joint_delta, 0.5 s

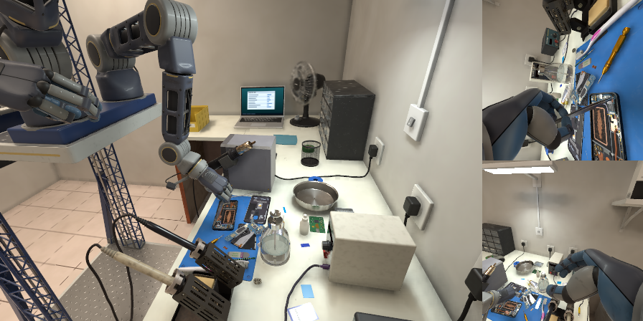R joints 20 42 -54 120 -97 -98 81, 522 -359 444, 13 71 -69, 99 -9 9, 24, tips 13 21 105, 20 58 105, 5 58 105, -9 34 55. L joints -27 75 9 114 30 -60 -39, 619 -67 83, 27 34 -90, -87 50 -7, 0, tips 15 -31 90, 16 -43 92, 5 -37 58, -9 -34 51. Torso joints 724. Camera 813 -630 516, -21 87 -45, 98 20 -6

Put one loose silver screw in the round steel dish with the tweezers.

R500500500500500500500499t500500500i500500500m500500500r500500500 L500479501517504503499500t500498499i500503498m500500501r500500500
